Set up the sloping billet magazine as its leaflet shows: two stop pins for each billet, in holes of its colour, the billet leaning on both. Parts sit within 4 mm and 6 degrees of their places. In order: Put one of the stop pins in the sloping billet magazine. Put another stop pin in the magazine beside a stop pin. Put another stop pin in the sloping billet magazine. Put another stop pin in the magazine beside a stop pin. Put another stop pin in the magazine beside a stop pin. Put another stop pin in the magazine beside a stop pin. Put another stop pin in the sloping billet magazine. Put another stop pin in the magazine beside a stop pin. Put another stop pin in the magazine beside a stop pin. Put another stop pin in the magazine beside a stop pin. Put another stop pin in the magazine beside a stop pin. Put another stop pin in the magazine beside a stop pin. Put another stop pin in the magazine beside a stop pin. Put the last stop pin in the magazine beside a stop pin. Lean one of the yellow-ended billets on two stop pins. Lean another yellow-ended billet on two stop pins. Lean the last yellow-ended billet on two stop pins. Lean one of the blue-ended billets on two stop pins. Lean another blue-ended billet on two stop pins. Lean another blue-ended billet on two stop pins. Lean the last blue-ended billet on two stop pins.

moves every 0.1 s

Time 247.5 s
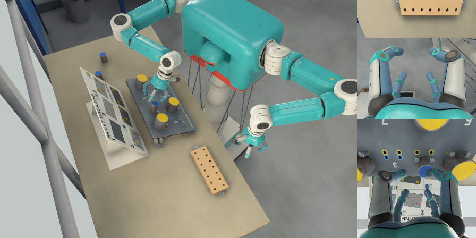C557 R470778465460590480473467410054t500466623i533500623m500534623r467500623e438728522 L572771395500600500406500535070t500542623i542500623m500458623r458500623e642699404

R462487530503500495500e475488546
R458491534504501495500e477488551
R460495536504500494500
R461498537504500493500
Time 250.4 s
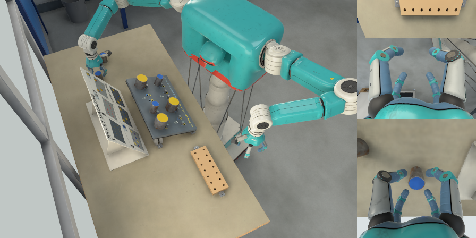C557 R392811528500600500465500406053t500467623i533500623m500533623r467500623e428733585 L572771396500600500406500535070t500542623i542500623m500458623r458500623e642698404

R501511500i488500500m500488500
R500506500t500509500m500491500r509500500
Rt500509497i486500495m500486495r513500495
Rt500521489i470500482m500471483r529500483
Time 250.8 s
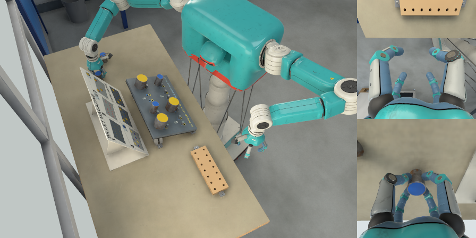C557 R392814527500600500465500406032t500478623i523500624m500523623r477500623e428734585 L572771396500600500406500535070t500542623i542500623m500458623r458500623e642698404

Rt500530479i459500467m500460468r540500468
Rt500527482i462500471m500462472r537500472
Ri463500473m500464474r537500474
R500497501t500527482i462500471m500462472r538500472
R501492501i462500470m500462471r538500471
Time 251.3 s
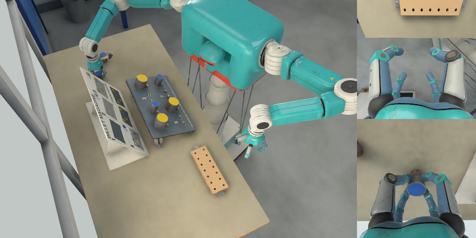C557 R392814528500600500465500406029t500479622i521500622m500521622r478500622e428735585 L572771396500600500406500535070t500542623i542500623m500458623r458500623e642698404

R502486500
R505479497t500528481
R510472495499500502500e500483506
R520466489497500503500e502480511
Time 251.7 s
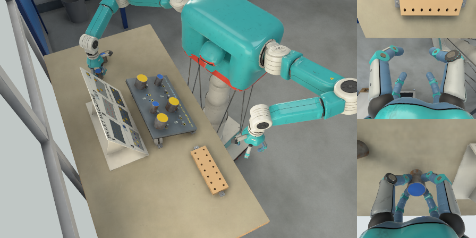C557 R394807526499600499465499406029t500479622i521500622m500521622r478500622e428730587 L572771395500600500406500535070t500542623i542500623m500458623r458500623e642698404

R530464485495500505500e502480511
R536465480495500506500
R538467478495500506500
R539469475495500506500
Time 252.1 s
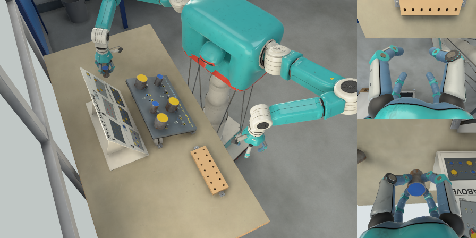C557 R408793518491599492466489407029t500479622i521500622m500521622r479500622e429722591 L572771396500600500406500535070t500542623i542500623m500458623r458500623e642699404

R540472474495500505500
R540475473495500505500
R540476473495500506500
R542478471495500505500
